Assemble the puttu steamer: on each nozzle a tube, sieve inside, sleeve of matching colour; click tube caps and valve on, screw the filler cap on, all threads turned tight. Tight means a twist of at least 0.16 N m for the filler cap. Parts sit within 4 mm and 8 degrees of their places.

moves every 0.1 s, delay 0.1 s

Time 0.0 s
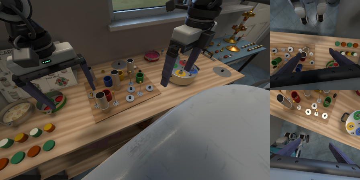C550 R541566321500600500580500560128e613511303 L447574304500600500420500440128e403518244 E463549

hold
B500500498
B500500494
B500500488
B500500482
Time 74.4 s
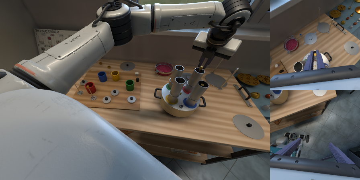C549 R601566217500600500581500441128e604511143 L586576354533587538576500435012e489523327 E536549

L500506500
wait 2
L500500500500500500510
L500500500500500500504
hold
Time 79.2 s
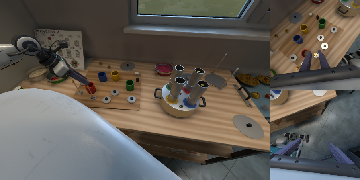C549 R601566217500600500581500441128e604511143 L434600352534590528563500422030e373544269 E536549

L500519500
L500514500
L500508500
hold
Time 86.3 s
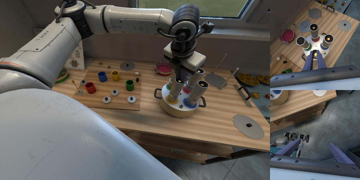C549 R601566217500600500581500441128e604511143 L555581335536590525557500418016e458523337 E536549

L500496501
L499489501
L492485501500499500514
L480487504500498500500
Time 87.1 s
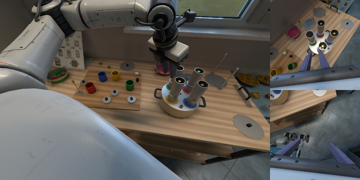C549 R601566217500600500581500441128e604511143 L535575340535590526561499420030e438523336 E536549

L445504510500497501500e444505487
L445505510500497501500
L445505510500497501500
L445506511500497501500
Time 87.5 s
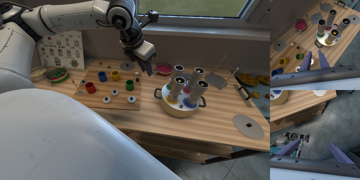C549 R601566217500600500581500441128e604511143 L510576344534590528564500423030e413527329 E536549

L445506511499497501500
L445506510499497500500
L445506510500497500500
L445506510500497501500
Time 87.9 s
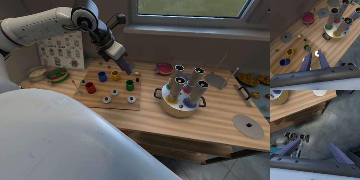C549 R601566217500600500581500441128e604511143 L486579349533590529567499426030e392534313 E536549

L445507510500496501500
L445508511500496501500
L445507511500497501500e479514459
L445507511500497501500e483515461
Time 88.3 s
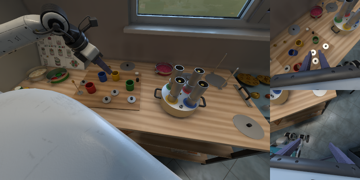C549 R601566217500600500581500441128e604511143 L461582354531590531571500429030e379539294 E536549

L446507510500497500500e487512463
L445508510500497500500e491509467
L445508510500497501500e493507471
L445509510500497501500e496506477
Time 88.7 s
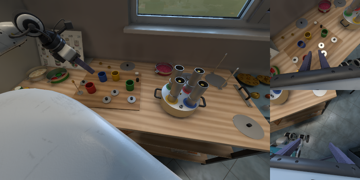C549 R601566217500600500581500441128e604511143 L437585358530590532574499433030e374544278 E536549

L446510510500497501500e497505480
L447513510500497501500e498505483
L452517510500497501500e499505488
L460522508500497500500
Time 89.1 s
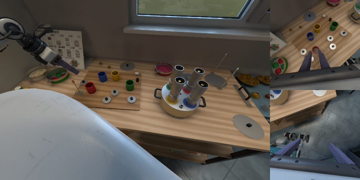C549 R601566217500600500581500441128e604511143 L414591363528590533577499436030e373547271 E536549

L472523505
L487519502
L497512501
hold
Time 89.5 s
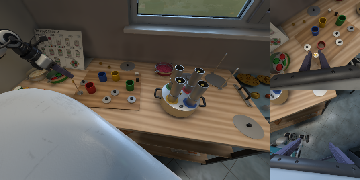C549 R601566217500600500581500441128e604511143 L407599364528590534577499437030e373547269 E536549

L500501500
hold
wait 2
L500509500
L500519500
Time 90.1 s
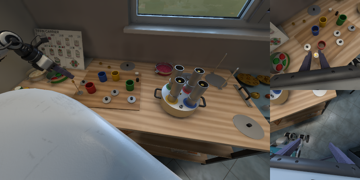C549 R601566217500600500581500441128e604511143 L407600364528590534578500437030e373547268 E536549

L499519500e501506499
L499514500e501506499
L500508500e500501499
hold
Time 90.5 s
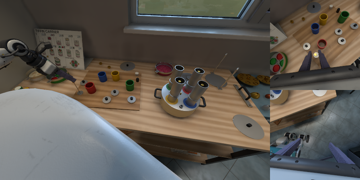C549 R601566217500600500581500441128e604511143 L407607364528590534578499437030e373549268 E536549

hold
L501499500500500500470
hold
hold
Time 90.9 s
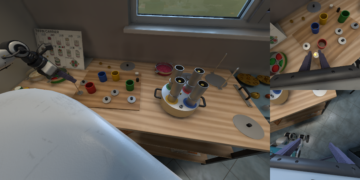C549 R601566217500600500581500441128e604511143 L407607364528590534578500437024e373549268 E536549

hold
hold
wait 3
L500491500
L501481500
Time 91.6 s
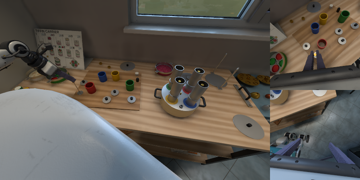C549 R601566217500600500581500441128e604511143 L407607364528590534578499437012e373548268 E536549

L506467500e500496505
L512457500e500495508
L523456500500499500500e500493511
L534461499e501492516
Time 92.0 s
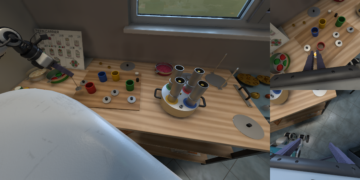C549 R601566217500600500581500441128e604511143 L410591364528590534578500437012e373546271 E536549

L542467499e503493522
L546473499500499500500e504493525
L549479499e506492528
L551483499e508491531
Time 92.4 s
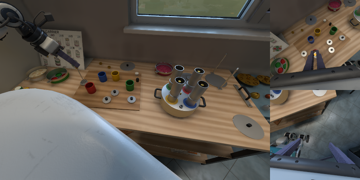C549 R601566217500600500581500441128e604511143 L429578364526590534579500439012e375542282 E536549

L552484499500499499500e511490534
L552485499e514489536
L552485499e518489539
L551486499500499500500
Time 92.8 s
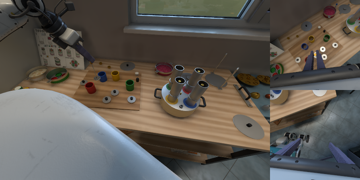C549 R601566217500600500581500441128e604511143 L452571363526590535580500440012e381538298 E536549

L552486499
L552485499500499500500
L552486499
L552486499501499499500
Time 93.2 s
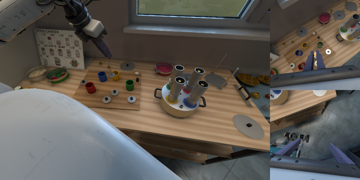C549 R601566217500600500581500441128e604511143 L475564362525590535581500441012e395531317 E536549

L552486499501499499500e540482531
L552486499500499499500e543482528
L552486499
L552487498500499500500
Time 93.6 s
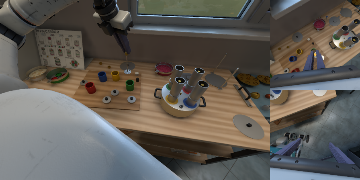C549 R601566217500600500581500441128e604511143 L496559362525590535581500442012e410526327 E536549

L552487499
L552487499501499499500
L552488499501499499500
L551488499
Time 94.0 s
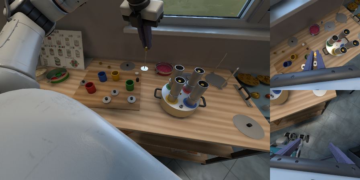C549 R601566217500600500581500441128e604511143 L519553361524590535582500443012e432519335 E536549

L548489499
L542491499501499499500
L530494499e528491497
L518497499e516493497
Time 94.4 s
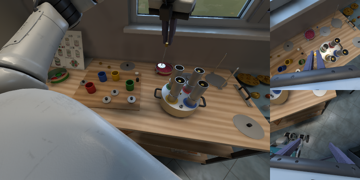C549 R601566217500600500581500441128e604511143 L540549360524590536583500444012e453514335 E536549

L508498500
hold
L500500500
hold
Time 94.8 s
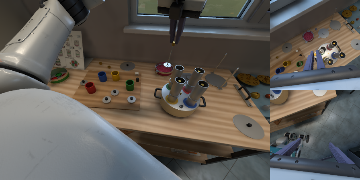C549 R601566217500600500581500441128e604511143 L545548360524590537583500445012e457512334 E536549

hold
hold
L510497500
L521495500
L532496499
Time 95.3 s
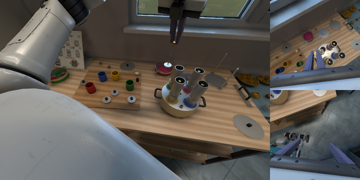C549 R601566217500600500580500441128e604511143 L548547360525590536583500445012e462511333 E536549

L536498499
L528505499
L516512500
L506515501
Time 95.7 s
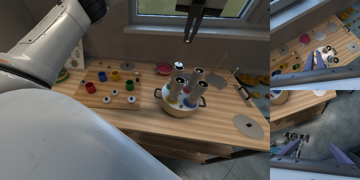C549 R601566217500600500581500441128e604511143 L560547360524590536583500445012e472511331 E536549

L501516500
L500524500
L500533500
L499540500
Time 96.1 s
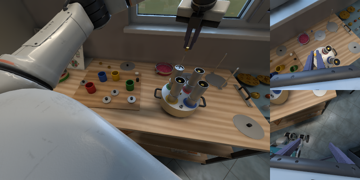C549 R601566217500600500581500441128e604511143 L561557360524590537583500445012e472517333 E536549

L500542500
L500538500
L500533500
L500523499
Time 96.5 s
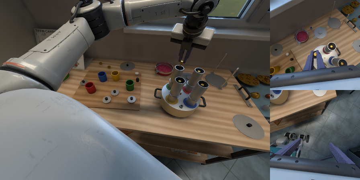C549 R601566217500600500581500441128e604511143 L561575360524590537583500445012e470525335 E536549

L500514500
L499506500
hold
hold
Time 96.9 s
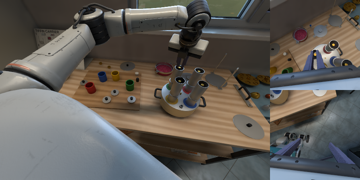C549 R601566217500600500581500441128e604511143 L561580360524590537583500445012e470527335 E536549

hold
hold
L500499500500500500510
L500500500500500500504
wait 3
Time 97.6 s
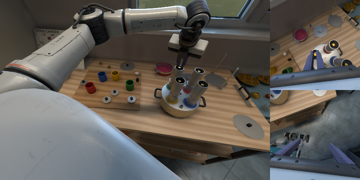C549 R601566217500600500581500441128e604511143 L561580360525590537583500445016e470527335 E536549

hold
L500499500
L500493500
L497488501500500500540
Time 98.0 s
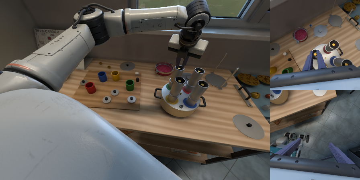C549 R601566217500600500581500441128e604511143 L561580360524590537583500445016e470527335 E536549

L484489505499499501540
L470493509499499501540
L459498513499499500540
L451502515499499500540
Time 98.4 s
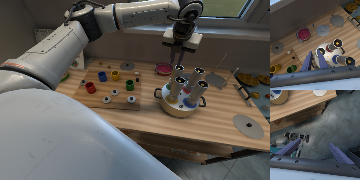C549 R601566217500600500581500441128e604511143 L549576363524590536584500446045e459525337 E536549

L448505516499498501531e450501502
L448507516e452503499
L448508516499498501500e453506496
L448510516499498501500
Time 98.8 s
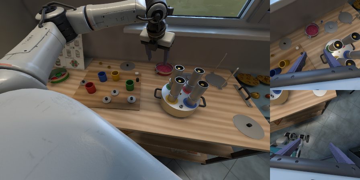C549 R601566217500600500581500441128e604511143 L529578370523591536585500447076e443526338 E536549

L448509516499498501500
L449509516499498501500
L449510516
L449511515499498501500
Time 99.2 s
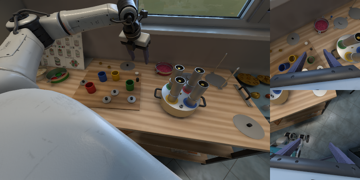C549 R601566217500600500581500441128e604511143 L504582378521591535587500450076e418531332 E536549

L449511515499498501500
L449511516499498501500
L448511516
L449510516499498500500
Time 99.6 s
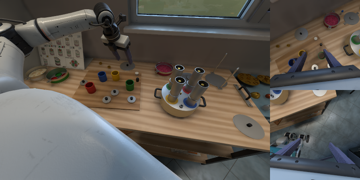C549 R601566217500600500581500441128e604511143 L484587384519592535588500452076e407533326 E536549

L449511516499498501500
L449512516499498501500
L450515515
L452519514500498501500
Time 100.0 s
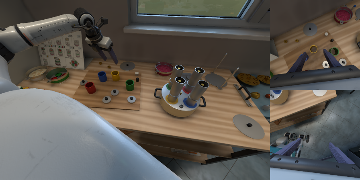C549 R601566217500600500581500441128e604511143 L458593392518592534589499454076e394535315 E536549

L456527513
L462534512499499500500
L473539509
L484539505
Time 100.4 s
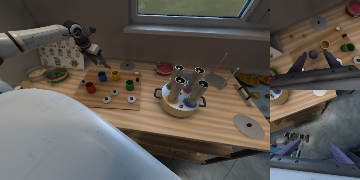C549 R601566217500600500581500441128e604511143 L443605397517593533590499456076e391536312 E536549

L493530502
L498519500
L501508500
L501502500
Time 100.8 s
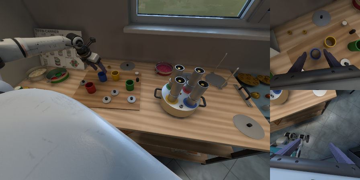C549 R601566217500600500581500441128e604511143 L440617398517593533590499456076e391537312 E536549

hold
hold
hold
L500507500
L500514500
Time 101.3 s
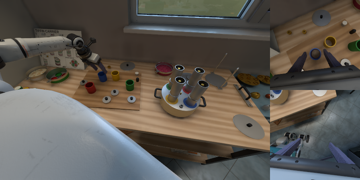C549 R601566217500600500581500441128e604511143 L440618398517593533590500456076e391537313 E536549

L501520500
L500522500
L500518500
L500511500
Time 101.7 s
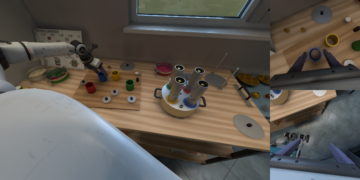C549 R601566217500600500581500441128e604511143 L440626398517593533590500456076e393539314 E536549

L500505500
hold
hold
L500499500500499501472
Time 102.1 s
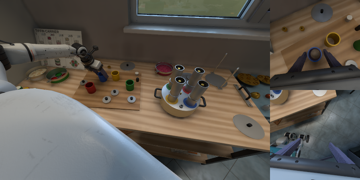C549 R601566217500600500581500441128e604511143 L440628398517593533590500456076e393539315 E536549

hold
L500500500500500500500
hold
hold
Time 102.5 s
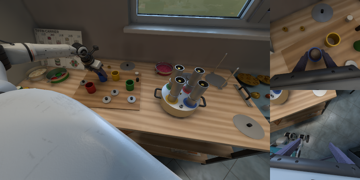C549 R601566217500600500581500441128e604511143 L440627398516593533590500456058e393539315 E536549

hold
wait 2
L500492500
L501482500
L506468498
